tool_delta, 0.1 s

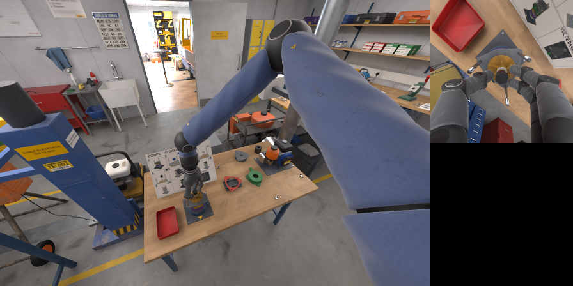R -111 700 436, 0 100 1, 41 -1 91, 30, tips 0 -27 176, 15 26 178, -15 25 178. Base. Camera 883, 0 63 77, 100 0 0

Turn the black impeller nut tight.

R500500500500500487491t500504500i500494499m500496500
